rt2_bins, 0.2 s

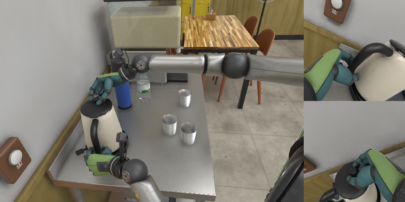R 706 222 1084, -14 76 -63, 99 16 -2, 19, tips 17 23 124, 15 70 125, 6 43 75, -10 40 66, -22 40 60. L 607 293 947, 81 -40 -43, -45 -90 -1, 18, tips 15 -30 124, 23 -63 126, 6 -63 125, -10 -41 65, -21 -39 60. Camera 85 456 1515, 63 -51 -58, -66 -75 -5

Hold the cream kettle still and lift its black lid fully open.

0 128 128 128 128 128 128 211 127 129 128 127 126 128 128 128 128 128 128 128 128 128 128 128 128 128 128 128 128 220 128 125 128 128 131 128 128 130 129 128 128 129 128 128 128
